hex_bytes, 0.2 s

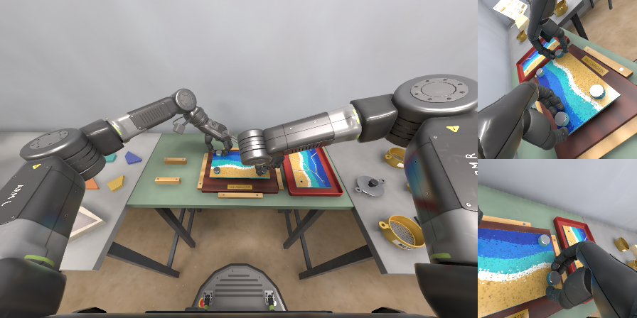R 89 455 354, 0 100 0, 64 0 77, 28, tips 15 25 124, 24 69 126, 6 68 125, -10 41 57, -22 41 52. L -80 455 443, -1 100 0, -99 -1 12, 29, tips 14 -25 124, 24 -70 126, 6 -68 125, -10 -42 57, -22 -41 51. Base. Head 0 46. Camera 524, 0 75 66, 100 0 0

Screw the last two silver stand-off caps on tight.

8038027FD8077FD3CBAE68008008008008008007FF80E80080080A82880C7F18357FE8057F98058053D1AD580080080080080080080080080080280C82580481683B800800800800800
